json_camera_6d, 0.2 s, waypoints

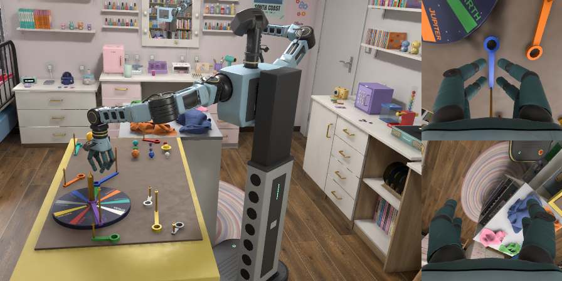R 243 -416 2225, -5 93 36, -68 23 -70, 112, tips 19 -66 131, 19 66 131, -19 66 131, -19 -66 131. L -444 109 1583, -6 93 35, -89 -21 41, 17, tips 19 17 131, 19 -16 131, -19 -17 131, -19 16 131. Base. Camera 766, 5 -93 -36
{"right": {"position": [0.243, -0.416, 2.225], "rotation": [0.730, 0.282, -0.622, -0.681, 0.229, -0.695], "gripper": 0.112, "thumb": [0.019, -0.066, 0.131], "index": [0.019, 0.066, 0.131], "middle": [-0.019, 0.066, 0.131], "ring": [-0.019, -0.066, 0.131]}, "left": {"position": [-0.444, 0.109, 1.583], "rotation": [-0.452, 0.292, -0.843, -0.890, -0.207, 0.406], "gripper": 0.017, "thumb": [0.019, 0.017, 0.131], "index": [0.019, -0.016, 0.131], "middle": [-0.019, -0.017, 0.131], "ring": [-0.019, 0.016, 0.131]}, "base": [0.000, 0.000, 0.000]}

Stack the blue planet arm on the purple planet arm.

{"right": {"position": [0.242, -0.416, 2.225], "rotation": [0.730, 0.281, -0.623, -0.681, 0.229, -0.695], "gripper": 0.112, "thumb": [0.019, -0.066, 0.131], "index": [0.019, 0.066, 0.131], "middle": [-0.019, 0.066, 0.131], "ring": [-0.019, -0.066, 0.131]}, "left": {"position": [-0.452, 0.113, 1.567], "rotation": [-0.452, 0.291, -0.843, -0.890, -0.207, 0.406], "gripper": 0.028, "thumb": [0.019, 0.022, 0.131], "index": [0.019, -0.022, 0.131], "middle": [-0.019, -0.022, 0.131], "ring": [-0.019, 0.023, 0.131]}, "base": [0.000, 0.000, 0.000]}
